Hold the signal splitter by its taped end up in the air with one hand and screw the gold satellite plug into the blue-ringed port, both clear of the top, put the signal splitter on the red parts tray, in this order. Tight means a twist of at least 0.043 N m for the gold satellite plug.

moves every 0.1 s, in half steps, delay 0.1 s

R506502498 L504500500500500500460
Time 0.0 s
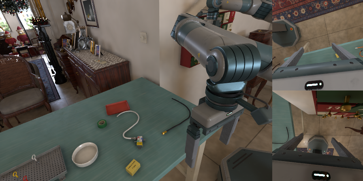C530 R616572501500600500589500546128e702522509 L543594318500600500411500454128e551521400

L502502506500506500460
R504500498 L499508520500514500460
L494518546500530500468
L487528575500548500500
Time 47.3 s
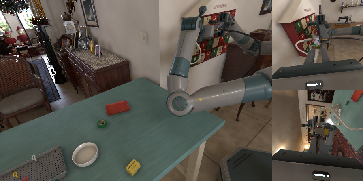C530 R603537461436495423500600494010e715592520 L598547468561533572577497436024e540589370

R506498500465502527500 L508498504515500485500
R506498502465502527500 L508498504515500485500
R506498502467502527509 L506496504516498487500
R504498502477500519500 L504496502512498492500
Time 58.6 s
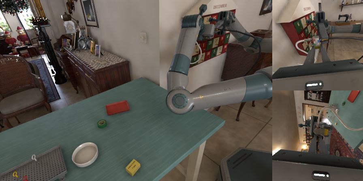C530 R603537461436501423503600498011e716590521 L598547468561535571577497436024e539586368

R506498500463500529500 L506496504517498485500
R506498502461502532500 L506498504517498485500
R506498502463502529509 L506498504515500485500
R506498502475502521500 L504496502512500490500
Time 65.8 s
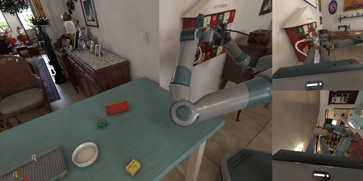C530 R603536461439463430479593470020e711615509 L599546469563518575577497436024e541592361

R504500498533498473500 L502498496484500513500
R504504498537498471500 L502498494483500515500
R504504498539498468500 L500498494483500515500
R504504498539500468500 L498498494484502513500
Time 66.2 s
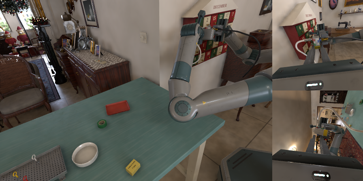C530 R603537461437486424494599487020e715595519 L599546468562529573577496436024e539585364

R504502500539500468500 L500500494484502513500
R504502500539500470500e483372517 L502498494482502513500
R504502500537498471500 L500498494483500515500
R506502500537498471500 L500498494483500515500
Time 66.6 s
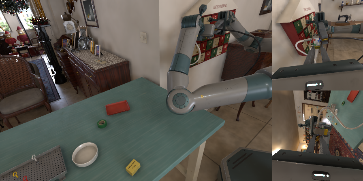C530 R603537461437516424513599510020e716573524 L598546467560541569577496436024e538579369

R504502498537498469500 L500498494485500515500
R504502498539498468500 L500496494484500513500
R504502498539500470500 L500496492484500513500
R506504500539500470500 L500496492485500515500
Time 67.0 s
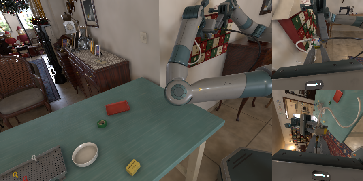C530 R603538461444543429531590531020e713552523 L597546466556552564577496436024e538573375

R506502500539500470500e450390458 L502498494483500515500
R506502500537498471500 L502498496483502515500
R506502500537498469500 L502496496482502513500
R504504500537498469500 L500496494484502513500
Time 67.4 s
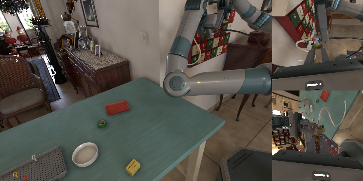C530 R603538462455567441545574550020e707534517 L596546466551563558577496436024e538567381

R504502500539498470500 L500496494485500515500
R506500500537498473500 L500496494484500513500
R506500498527500481500 L504496496488500510500
hold
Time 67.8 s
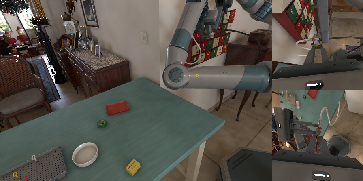C530 R603538462469585457556552564020e700520507 L595546465546572551577496436024e539561387

R504502500
R504500502500500500497 L504498500
hold
hold
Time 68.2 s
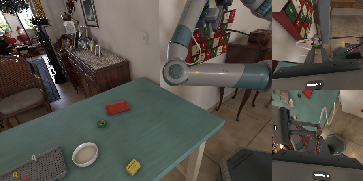C530 R604538462472587461557548566017e699519506 L595545465545574550577497436024e539561388

R504502496500500500497
hold
R504502498500500500497
hold
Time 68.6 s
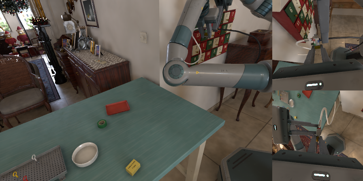C530 R604538462472587460558548566011e699519506 L595545464545574550577497436024e539561388

R504500498500500502497
hold
hold
R506500498500500500500
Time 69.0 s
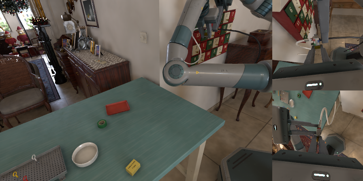C530 R603538462471587461557549566011e699519506 L595545464545574550577497436024e539561388

hold
hold
R504500498488500510500 L506500502506500494500
R504500498475502521500 L508502502512500490500
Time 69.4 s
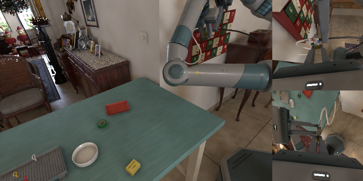C530 R604538462471587460557549566011e700519507 L595545464545574550577497436024e539561387

R504500498465502529500 L508502506516498487500
R504500498461502530500 L508502506516498487500
R504498498463500529500e518594541 L508500504516498487500
R502498496463500529500 L506500502517500485500
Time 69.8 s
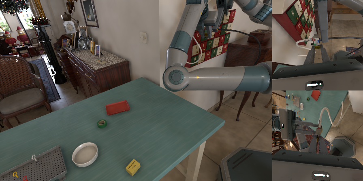C530 R603538462457572445548569553011e707534517 L596546466550566557577497436024e538567381

R502498496463502529500 L506500502517500485500
R504498496463502529500 L506500502517500485500
R504498498463502529500 L508500504515500485500
R506498500463502529500 L508498504517500485500
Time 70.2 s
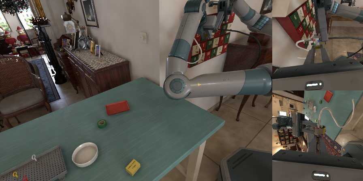C530 R603538461445549432534587536011e713552523 L597546466555555563577496436024e538573375

R506498500463502529500 L508498504517500485500
R504498500463500529500 L506498504517498485500
R504498500463500529500 L506498504517498485500
R504498500463500529500 L506498504517500485500
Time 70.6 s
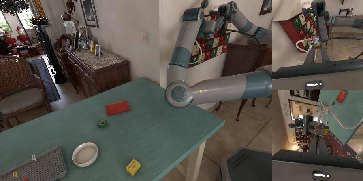C530 R603537461438523425517597515011e716573524 L598547467558544568577496436024e538579369

R506498500463502531500 L506498504517500485500
R506498500463502531500 L506498504517500485500e508544460
R506498500461502532500 L508498504517498485500
R506498500461502530500e468628443 L506498502517498485500
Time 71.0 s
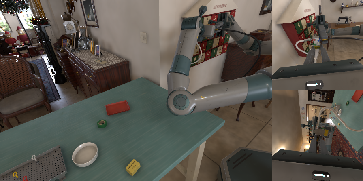C530 R603537461436494424499600493011e715595520 L599547468561532572577496436024e539584363

R506498500461502532500 L506496502517498485500
R506498502465502529509 L504496504518500487500
R506500504475500521500 L504496502512500490500
hold
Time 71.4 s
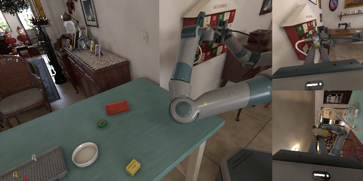C530 R603536461438466429481594472020e712615509 L599546469563520575577497436024e541590359

hold
R504500498502500500500
R504500496514500489500 L504498500494500506500
R504502496525500481500 L502500498490500510500
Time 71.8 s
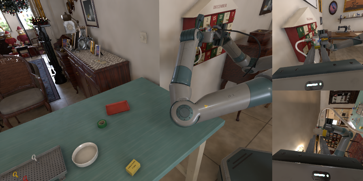C530 R603536462440463429479593469020e711615509 L599546469563518575577496436024e541590359

R504502498533498473500 L502498496484502513500
R506502500537498471500 L502500494484502513500
R504502500539498468500 L502498494482500513500
R502502498539500468500 L500500494483500515500
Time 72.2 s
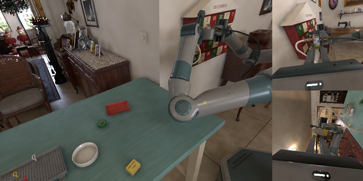C530 R603537461437487424494599487020e715595520 L598546468562529573577496436024e539584362

R504502498537500469500e491370526 L500498492483500515500
R504502498537500471500 L500498492485502515500
R504504500539498470500 L500498494484500513500
R504504500539498470500 L500498494484500513500
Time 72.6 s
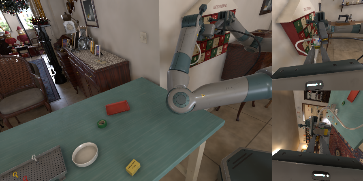C530 R603537461437515424513599509020e716573524 L598546467560541569577496436024e538578367

R504502500539498468500 L500498494482500513500
R506502500537498469500 L500496494483502515500
R506502500537498469500 L502496494483502515500
R506502500537498471500 L502496494485500515500
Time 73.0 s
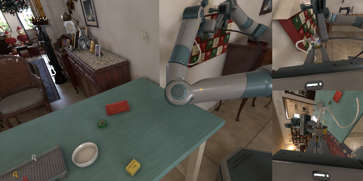C530 R603538462444543429531590531020e713552523 L597546466556553564577496436024e537572374

R504502498539500470500 L500498496485500515500
R504502498539500470500 L500496494485500515500
R506502498539498470500e442398442 L500496494484502513500
R506502502539498470500 L500496494482500513500
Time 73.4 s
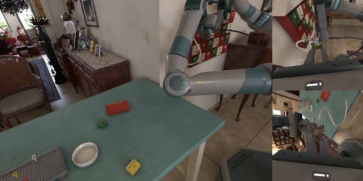C530 R603538462455567441545574550020e707534517 L596546465551563558577497436024e538566380

R506502500539498470500 L502496494482500513500
R506502500535500473500 L502496496485500515500
R506502500525500481500 L502496496490500510500
R506502500514500489500
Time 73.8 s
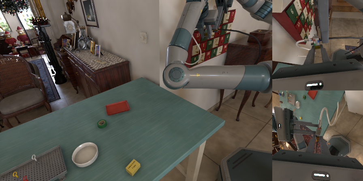C530 R604538462469585457556552564020e700519507 L595546465546572551577496436024e539561386

hold
R504500500500500500497
hold
R504500498500500500497
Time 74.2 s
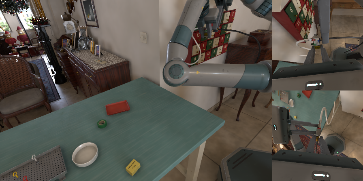C530 R604538462472587460557549566017e700518506 L595545465545574551577497436024e539560386

hold
R504500498500500500497
hold
R504502498500500502497
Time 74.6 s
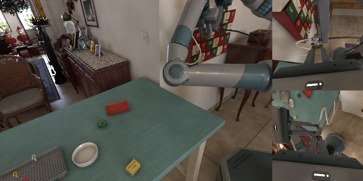C530 R604538462472587460557548566011e699518506 L595545464545574551577497436024e539560386

hold
hold
R504500498
hold
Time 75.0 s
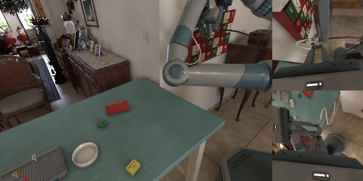C530 R604538462471587460557549566011e700518506 L595545465545573551577497436024e539560386

hold
R504500498488500508500 L506500502504500494500
R502500498477502519500 L508500502510500492500
R502500498467502525500 L508502504514500487500
R502500498465502527500 L510500506516500487500
R504500496467502527500 L510500504516500487500
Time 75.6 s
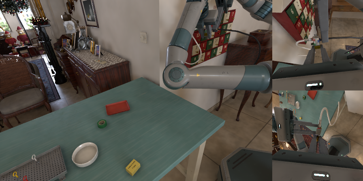C530 R603538462462578450552563558011e705529514 L596546465548568555577496436024e538565382

R502498496467502527500 L508500502516500487500
R502498496467502527500 L508500502516500487500
R502498496465500527500 L508500502516500487500
R504498498465500529500 L508500504516500487500
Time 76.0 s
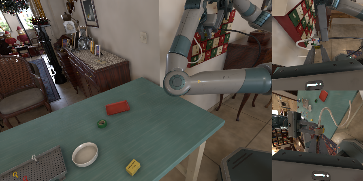C530 R603538461450559437540581543011e711544521 L596546466553559560577496436024e537570376

R504498498467502527500e507598516 L508498504516500487500
R504498500477502519507 L508498502512500490500
hold
hold
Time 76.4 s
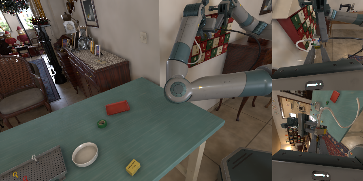C530 R603537461442539428528592528012e715557524 L597546467556551565577496436024e537574372

hold
hold
hold
hold
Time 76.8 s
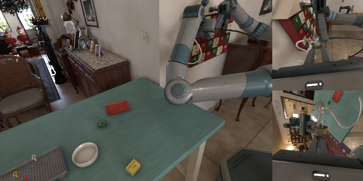C530 R603537461442539428528592527012e715557524 L597546467557551565577496436024e538574372

L504498498
hold
hold
hold
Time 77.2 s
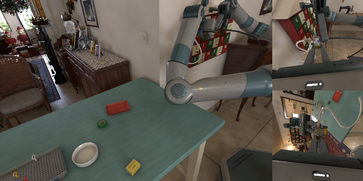C530 R603537461442539428528592527012e715557524 L597546467557551565577496436024e537574372

hold
R506500500500500500518
hold
hold
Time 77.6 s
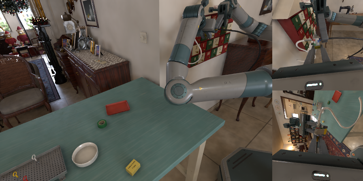C530 R603537461442539428528592527026e715557524 L597546466557551565577496436024e538574372

hold
hold
hold
R508498504
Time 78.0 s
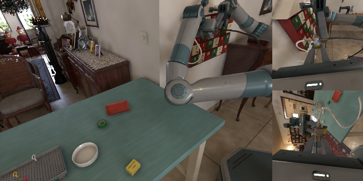C530 R603537461442539428528592527030e715557524 L597546466557550565577496436024e538574372

R514494511
R523486523
R533482535
R548476546
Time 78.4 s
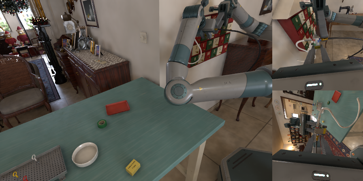C530 R605536464442539428528592527030e717557525 L597546466557550565577496436024e538574372

R562474556 L502500500500500502500
R575474563 L490504496498500508500
R585476567 L474508493495502514500
R587478569 L447518486489504526500
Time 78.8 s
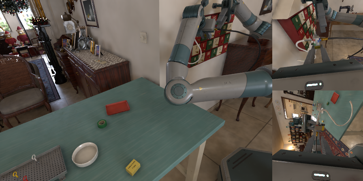C530 R615532474442539428528592527030e726557527 L596547466556552565577498436024e537574372

R587480565e542500508 L421526481484508539500
R570484553e528498505 L397536476478510549500
R551488536e514494501 L379538473472514555500e501464522
R529492517e490496498 L375538469470516557500e498446508
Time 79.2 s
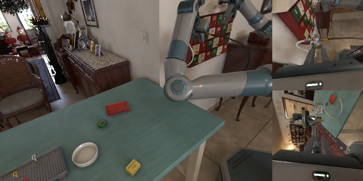C530 R629528485442539428528592527030e737557529 L581552463545569556573508432024e537568374

Re484498497 L373538467468516557500e498436494
L371538465468518557500e502428488
R504500498 L369536465466520555500e504428490
L368536463464522553500e506434496
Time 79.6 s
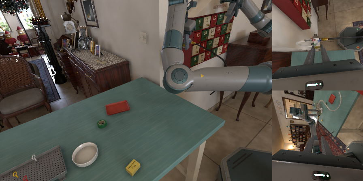C530 R631528486442539428528592527030e738556529 L558558458524589538560517422024e537555373

L371532465462522552500e508438498
L375530467462522548500e510434500
L375528467462522546500e510438508
L381526467462520544500e510448512
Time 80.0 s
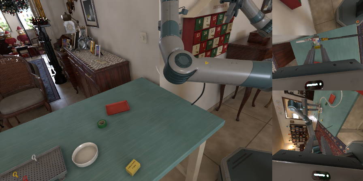C530 R631528486442539428528592527030e738556529 L536564453500599515544514411024e539543372

L389522466464518539500e511456516
L411516473469516531500e509466520
L435510481477512523500e509472516
L466506489487508515500
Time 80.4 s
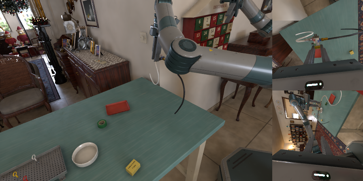C530 R631528486442539428528592527030e738556529 L517568448480598496532503405024e541536373

L486502493
hold
hold
hold
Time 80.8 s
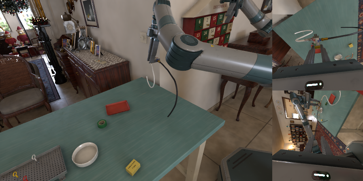C530 R631528486442539428528592527030e738556529 L513569447475597493530500405024e541535373

hold
hold
hold
hold
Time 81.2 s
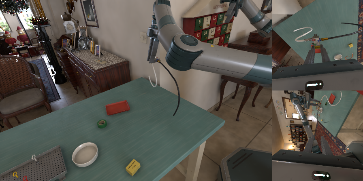C530 R631528486442539428528592527030e738556529 L513569447475597493530500405024e541535373

hold
hold
hold
hold
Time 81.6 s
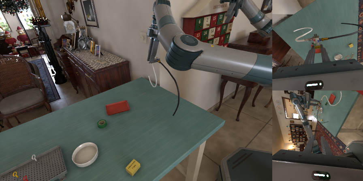C530 R631528486442539428528592527030e738556529 L513569447475597493530500405024e541535373

L498510498e500500508
L490522494e500498502
L471546485e500498490
L457566478e494516488
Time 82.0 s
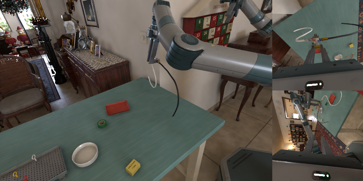C530 R631528486442539428528592527030e738556529 L512571447475597492530500405024e541534371

L443572474500500500500e492528488
L433566475
L419550475
L411536475
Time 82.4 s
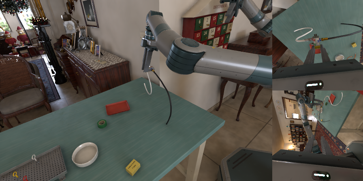C530 R631528486442539428528592527030e738556529 L501583443475597492530500405024e540538367

R506500500 L409530476
L411530475
L415536477
L419544479
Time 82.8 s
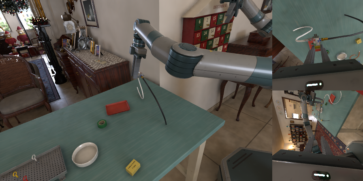C530 R631528486442539428528592527030e738556529 L485589439476597492530500405024e539541368

L425550481
L429552483
L437554484
L443558486
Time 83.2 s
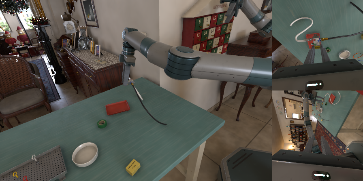C530 R631528486442539428528592527030e738556529 L470598436476597492530500405024e539544372

L453560488
L463562487
L472562489500502500500
L474564491
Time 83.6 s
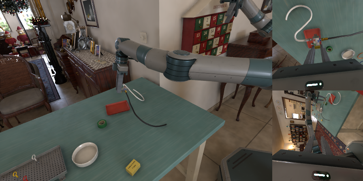C530 R631528486442539428528592527030e738556529 L461609434475597492530500405024e538549375

L476560491500500500500
L478558493
L486552493
L492546492
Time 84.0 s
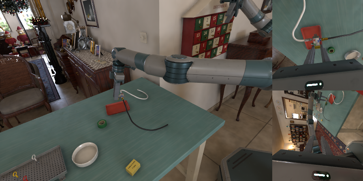C530 R631528486442539428528592527030e738556529 L456620433476597492530499405024e538554380

L498540494
L502536496
L504534496
L506536496
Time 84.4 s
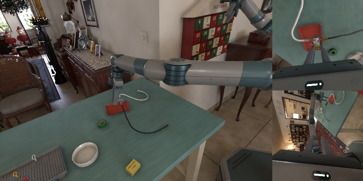C530 R631528486442539428528592527030e738556529 L454627433476597492530500405024e538557381

L506534496
L506534496
L506532496
L506532496
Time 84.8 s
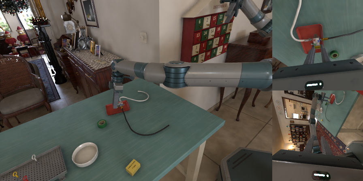C530 R631528486442539428528592527030e738556529 L453634433476597492530500405024e538560382

L508524496
L508516496
hold
hold
